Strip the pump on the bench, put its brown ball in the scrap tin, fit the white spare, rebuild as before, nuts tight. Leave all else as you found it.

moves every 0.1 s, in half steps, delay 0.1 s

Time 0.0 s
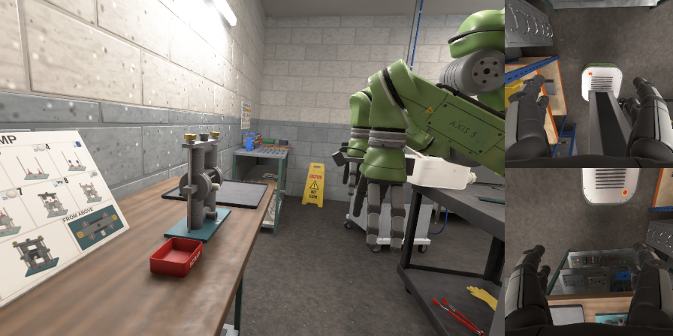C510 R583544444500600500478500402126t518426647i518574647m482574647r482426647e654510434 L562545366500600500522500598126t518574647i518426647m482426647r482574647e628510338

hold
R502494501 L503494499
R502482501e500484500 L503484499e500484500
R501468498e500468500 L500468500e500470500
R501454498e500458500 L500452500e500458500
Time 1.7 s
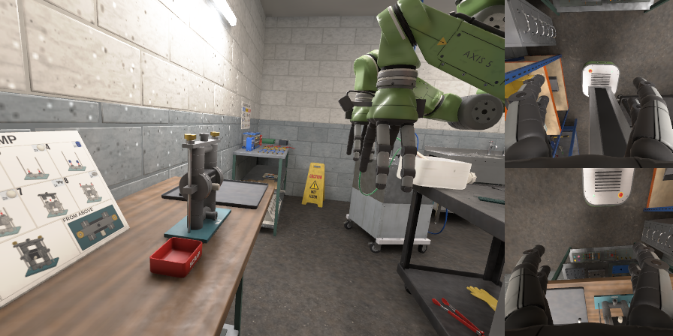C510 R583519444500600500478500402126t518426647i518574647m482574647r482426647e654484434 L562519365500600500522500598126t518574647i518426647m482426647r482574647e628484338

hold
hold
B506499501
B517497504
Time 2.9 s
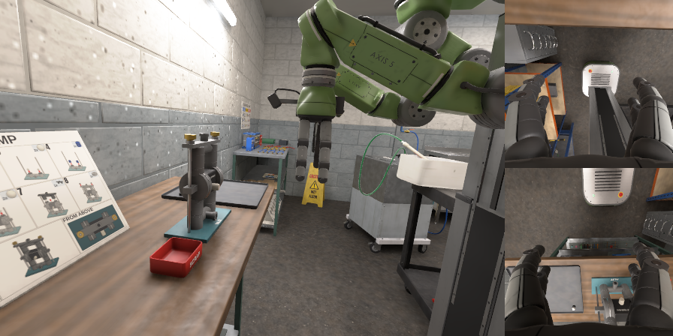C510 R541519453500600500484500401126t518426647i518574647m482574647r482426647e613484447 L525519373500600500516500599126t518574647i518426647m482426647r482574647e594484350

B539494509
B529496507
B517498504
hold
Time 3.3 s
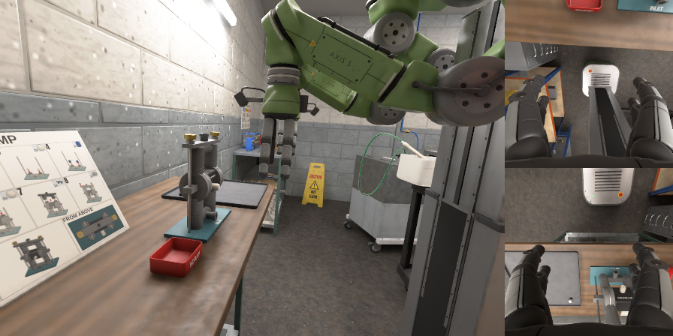C510 R528519456500600500486500401126t518426647i518574647m482574647r482426647e602484451 L513519375500600500514500599126t518574647i518426647m482426647r482574647e584484353

hold
hold
hold
hold
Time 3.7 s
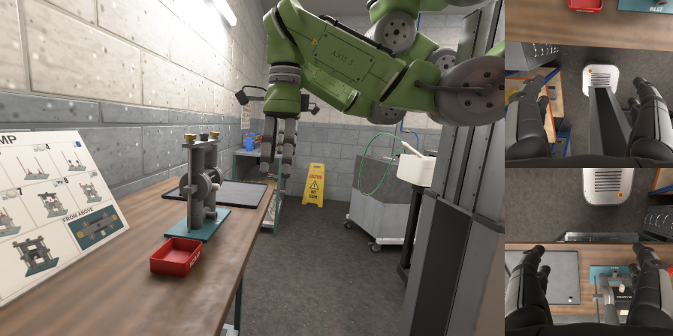C510 R529519455499600500486500401126t518426647i518574647m482574647r482426647e600484451 L515519375499600500514500599126t518574647i518426647m482426647r482574647e583484353

hold
hold
hold
hold
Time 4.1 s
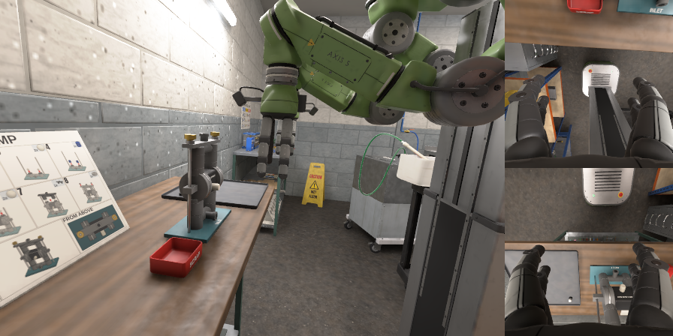C510 R528519455500600500486500401126t518426647i518574647m482574647r482426647e600484451 L513519375500600500514500599126t518574647i518426647m482426647r482574647e582484353

hold
R487494499500518504500t500504500i500496500m500496500r500504500 L492494508501504503500t500495500i500505500m500505500r500495500
R464486502501540507500t500510500i500490500m500490500r500510500 L473488516501510507500t500490500i500510500m500510500r500490500
R437476503500566511500t500512500i500489500m500489500r500511500 L452478529500516509500t500488500i500512500m500512500r500488500
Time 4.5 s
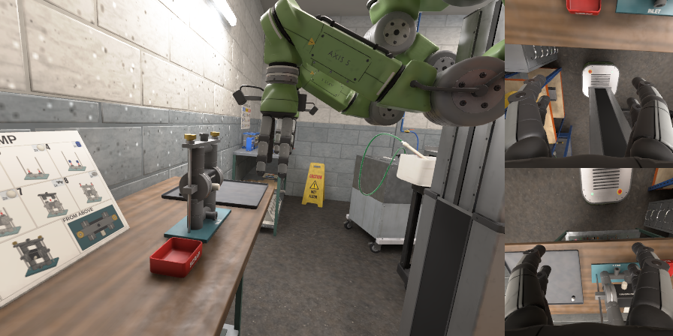C510 R526518455498600500478500403126t518429647i518571647m482571647r482429647e599485451 L513518376499600500516500599125t518571647i518429647m482429647r482571647e581484353

R420466504497582512500t500510500i500489500m500489500r500511500 L437468538500520511500t500490500i500511500m500511500r500489500
R411460504493592515500t500507500i500489500m500489500r500511500 L429462545501522512500t500493500i500511500m500511500r500489500
R411458504493596515500t500505500i500489500m500489500r500511500 L429462547501524513500t500495500i500511500m500511500r500489500
R416462502492596514500t500505500i500489500m500489500r500511500 L431464546499526513500t500495500i500511500m500511500r500489500
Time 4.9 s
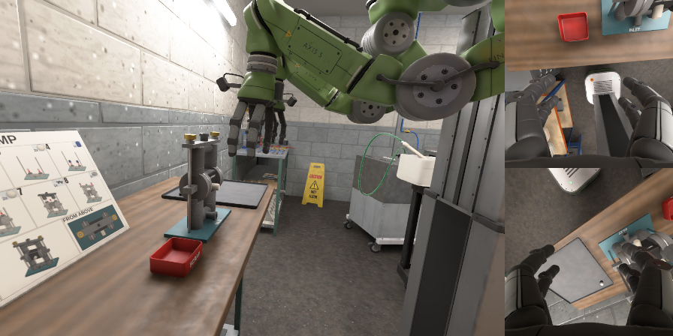C510 R507510456490599502421493439095t518443647i518554647m482554647r482446647e582484452 L497511385491600501532502595095t518557647i518446647m482446647r482554647e568482359

R420466502489596510500t500506500i500489500m500489500r500511500 L431468546500526511500t500494500i500511500m500511500r500489500e431490533
R420472502488596508500t500507500i500489500m500489500r500511500 L430472548499526506500t500493500i500511500m500511500r500489500e427486535
R420478502488596503500t500508500i500489500m500489500r500511500 L428476549499526502500t500492500i500511500m500511500r500489500e425476536
R423484501487596499500t500509500i500489500m500489500r500511500 L427480551496528498500t500491500i500511500m500511500r500489500
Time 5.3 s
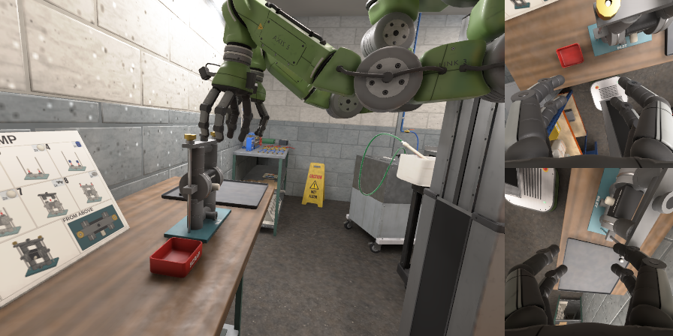C510 R490505457487599503401487503074t518451647i518541647m482541647r482459647e565480452 L482506395488599502549505587074t518549647i518459647m482459647r482541647e553478366

R425490502487596494500t500509500i500495500m500495500r500505500 L424484552496530494500t500491500i500505500m500505500r500495500
R429494501489596491500t500509500i500495500m500495500r500505500 L426490552498530490500t500491500i500505500m500505500r500495500
R434496501491592490500t500510500 L431492550499528488500t500490500
R447496501495576491500t500508499i500485497m500485497r500515497 L447496540499524488500t500492499i500516497m500516497r500484497
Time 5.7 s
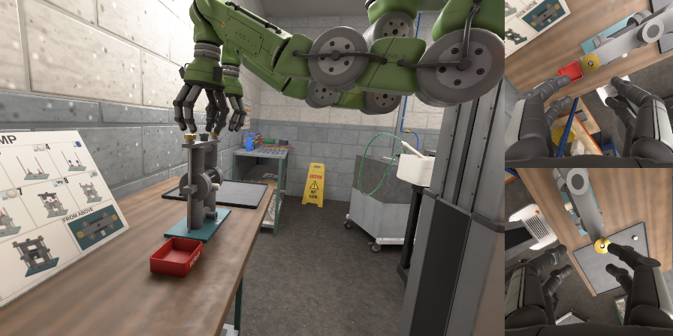C510 R476504457495600501420495560057t518461647i518535647m482535647r482465647e552474453 L468504405495600501564503576057t518539647i518466647m482466647r482534647e540471373

R465496500497554492500t500502500i500499500m500499500r500501500 L464496528499516493500t500498500i500501500m500501500r500499500
R486498498499528497500t500501500i500502500m500502500r500498500 L485498513501508498500t500499500
Le498462499
Li500497500m500497500r500503500e505464498
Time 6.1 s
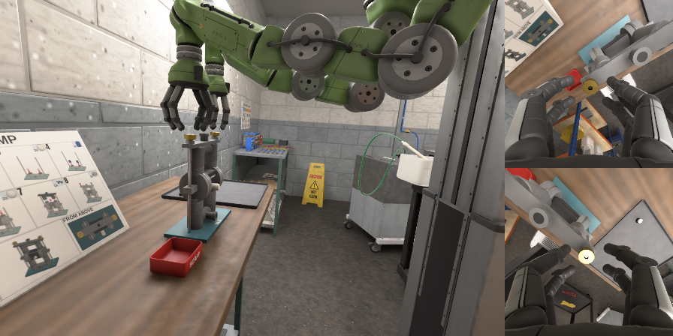C510 R469504457500600500444500583049t518467647i518532647m482532647r482468647e542469453 L461504410500600500572500570049t518533647i518468647m482468647r482532647e529464378

R505496498499500502500 Le503464497
L501500498500500500500
L498500499
hold
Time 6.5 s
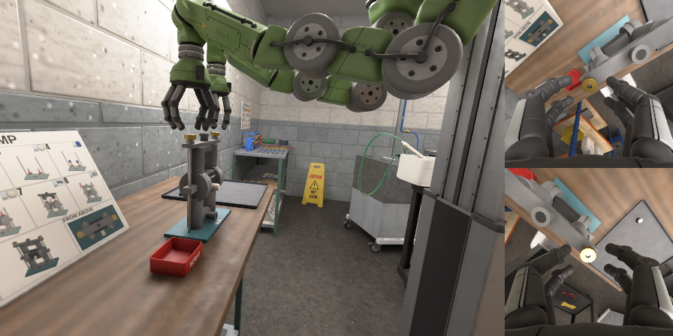C510 R470503457500600500444500583050t518467647i518532647m482532647r482468647e542469454 L462503410500600500572500570050t518533647i518467647m482467647r482533647e529464378

hold
hold
hold
hold
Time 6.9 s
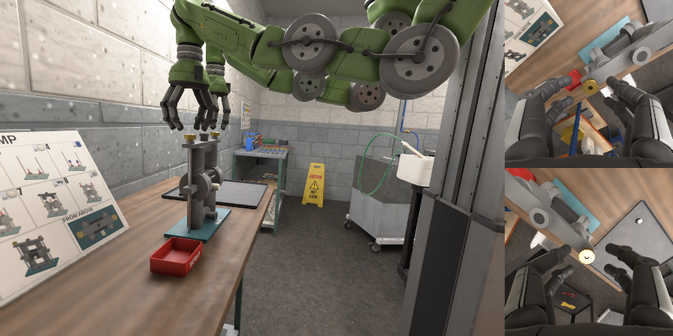C510 R469504457500600500444500583050t518467647i518533647m482533647r482468647e542469454 L461504410500600500572500570050t518533647i518467647m482467647r482533647e529464378

hold
R503498499 L503498497
R505498498
hold
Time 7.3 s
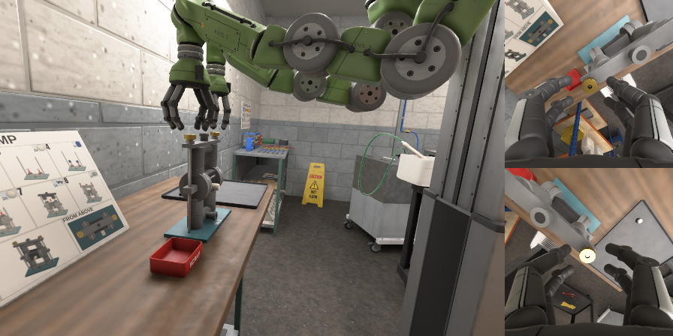C510 R469503457500600500444500583050t518467647i518533647m482533647r482468647e542469454 L462503410500600500572500570050t518533647i518467647m482467647r482533647e529464378

hold
L505498498
Le503462497
hold
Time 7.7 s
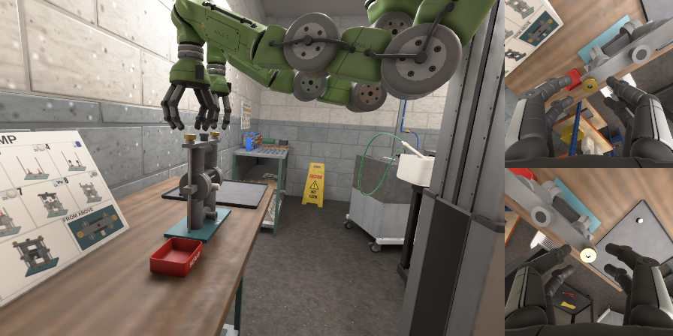C510 R470503457500600500444500583050t518467647i518533647m482533647r482468647e542469454 L462503410500600500572500570050t518533647i518467647m482467647r482533647e529464378

hold
R506510501500502500500t500506500i500494500m500494500r500505500 L504510500500502500500t500494500i500506500m500506500r500494500e500498500
R510520502t500512500i500489500m500489500r500511500 L506522501t500489500i500511500m500511500r500489500e505498498
R508528501t500513500i500488500m500488500r500512500 L506530501500502500500t500488500i500512500m500512500r500488500e505500498
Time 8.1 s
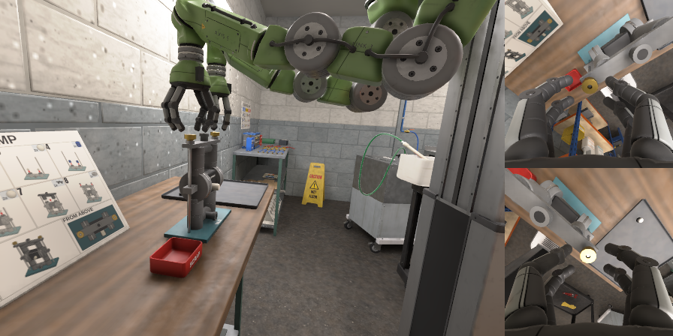C510 R470505457500600500445500583044t518470647i518530647m482530647r482470647e542470454 L462505410500600500572500569044t518530647i518470647m482470647r482530647e529464378

R504526500t500504499i500494499m500494499r500506499 L504526500t500496499i500506499m500506499r500494499e503502499
R503518499t500516494i500477492m500477492r500523492 L503518497t500484494i500523492m500523492r500477492
Rt500502500i500497500m500497500r500503500 Lt500497500i500503500m500503500r500497500
Rt500511497i500486495m500486495r500514495 L503498499t500489497i500515495m500515495r500485495
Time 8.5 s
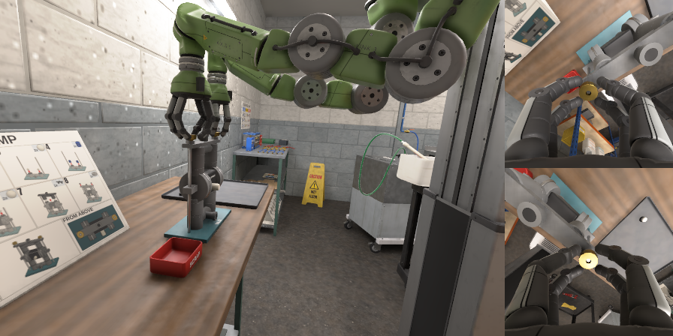C510 R471510457500600500445500583010t518486644i518512643m482512643r482488643e543475454 L463510410500600500573500569011t518515644i518487643m482488643r482512643e531464378

Rt500495503i500508504m500508504r500492504 Lt500505503i500493503m500492504r500508504
R505498498i500507503m500507503r500492504 Li500493503r500507503
Rt500493503i500509504m500509504r500490504 Lt500507502i500491503m500491503r500510503
Rt500498501i500504501m500504501r500496501 Lt500502501i500496501m500496501r500504501
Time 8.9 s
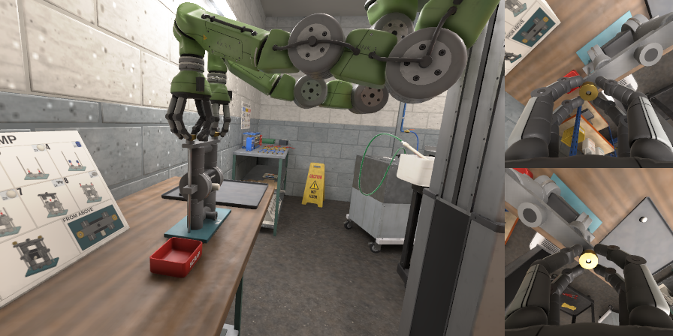C510 R471510457500600500445500583020t518482647i518518647m482518647r482481647e543475454 L463510410500600500573500569021t518518647i518481647m482482647r482518647e531464378

Ri500501500m500501500r500500499 Li500499500m500499500r500501500
Rt500500499r500502499 Li500501500
hold
Rt500504500i500497500m500497500r500503500 Lt500496500i500503500m500503500r500497500
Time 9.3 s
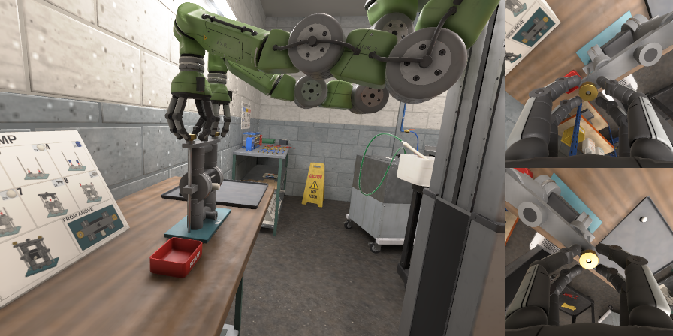C510 R471510457500600500445500583021t518481646i518519647m482519647r482481647e543475454 L463510410500600500573500569022t518519647i518481647m482481647r482519647e531464378

R503498499t500505500i500494500m500495500r500505500 Lt500494500i500506500m500505500r500495500
R503498499501498498500t500505500m500495500r500505500 L501498498500498500500t500494500m500505500r500495500
R503498499501496498500t500505500i500494500m500494500r500505500 L501498498500494500500t500494500i500506500m500505500r500495500e495490502
R501498498500490500500t500505500i500494500m500494500r500505500 L500498500500490500500t500494500i500506500m500505500r500495500e496488500
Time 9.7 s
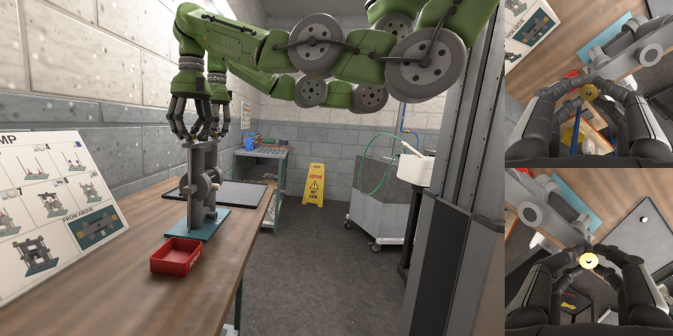C510 R471509457501600500443500582010t518487647i518513647m482513647r482486647e543474454 L462510410500600500571500570009t518512647i518486647m482486647r482514647e531463378

R503500499500478500500t500505500i500494500m500494500r500505500 L501500498500478500500t500498500i500506500m500505500r500495500
R502500501500462500500t500499500i500494500m500494500r500506500 L503500499500464500500t500500499i500506500m500501500r500499500
R502498501500440500500i500499499m500494499r500500499 L503500499500440500500i500506499
R503498499500420500500t500504498i500493497m500495497r500505497 L503500499500418500500t500493497i500506497m500507497r500494497
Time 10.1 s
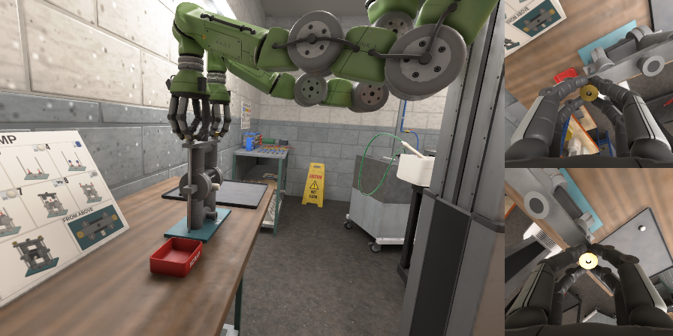C510 R470509457500600500428500570005t519489647i518510648m482509648r482489648e543473454 L462509410500600500557500582004t519511647i518491648m482487648r482512647e531463378

R505500498500402500500t500509497i500489495m500491495r500511495 L503498499500402500500t500490497i500509495m500513495r500489496
R505498498500394500500t500511496i500485493m500487493r500515494 L503498499500394500500t500489496i500512493m500516493r500485494
R504498500500390500500 L503498499499390502500r500486494
R503498499500388500500e500490500 L503498499499388502500e495512502
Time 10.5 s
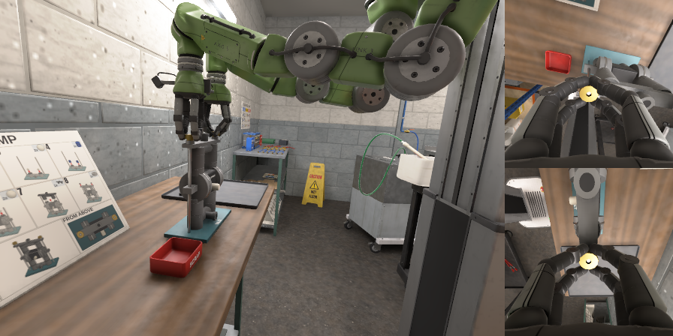C510 R471510457500600500400500506000t519493646i518509647m482507646r482491646e544470453 L462510410500600500489500599000t519506646i518494646m482490647r482510646e530467378

R503496499500388500500 L503496499500388500500
R503496499498388499500e497492501 L503496499500388500500e496500500
R504496500498388499500e495498502 L503498499500388500500e497498501
R504496500500388500500e495504502 L503496499500388500500e497496501
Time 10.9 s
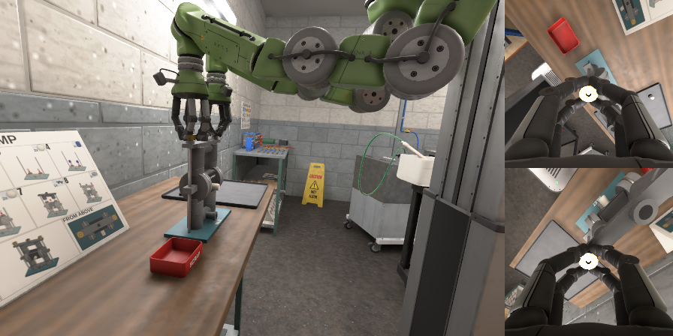C510 R470510457500600500426500433000t520493646i518509647m482507646r482491646e545468453 L462510410500600500421500561000t519506646i518493646m482490646r482509646e529469378

R504496500500388500500e496504500 L503496499500388500500e497498501
R504496502500388500500e494500499 L502496501499388502500e497498503
R504496502500388500500e494498504 L502496501499388502500e495498502
R504496502500388500500e496498498 L502496501500388500500e495498502
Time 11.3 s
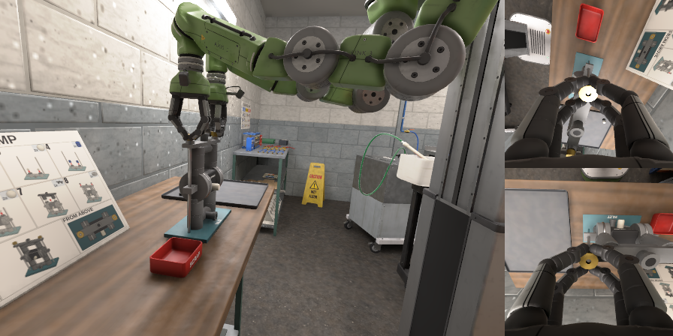C510 R471510457501600500497500400000t520493646i518509647m482507646r482491646e545469454 L462510410500600500401500486000t519506646i518493646m482490646r482509646e529469378

R502498501500388500500e494498499 L502498501500388500500e495498502
R502496501500388500500e497498501 L502496501500388500500e495498502
R504496502499388502500 L502496501500388500500e495500502
R502498501500388500500e502492501 L500496500500388500500e496498500
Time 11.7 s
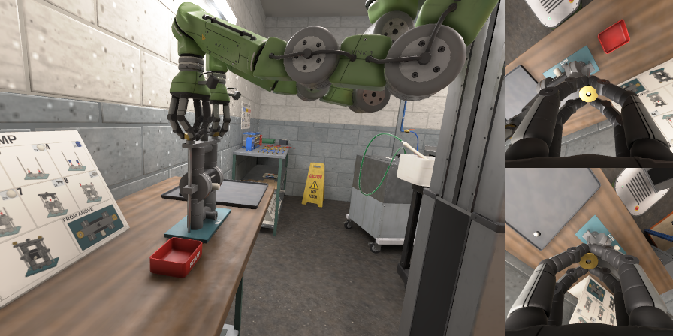C510 R471510457500600500577500436000t520493646i518509647m482507646r482491646e545468453 L462510410500600500451500413000t519506646i518493646m482490646r482509646e529469378

R502498501500388500500e496498500 L500496500500388500500e497494501
R502496501500386500500e494504499 L500496500500388500500e497494501
R502496501500388500500e496504500 L500496500500388500500e497498501
R502498501500388500500e496504500 L500496500499388502500e497500501
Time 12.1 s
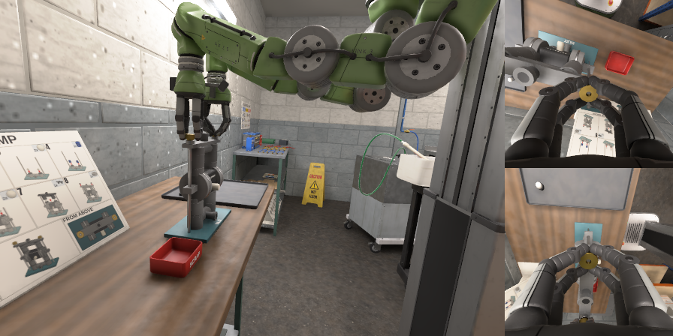C510 R471510457501600500600499501000t520493646i518509647m482507646r482491646e545468453 L463510410501600500518500402000t519506646i518493646m482491646r482509646e529469378

R502496501500388500500e494502499 L500496500499388502500e497500501
R502496501500386500500e496502500 L501496498500388500500e497498501
R502498501499388502500 L501496498500388500500e496498500
R502496501499388502500e502494501 L501496498500388500500e496500500
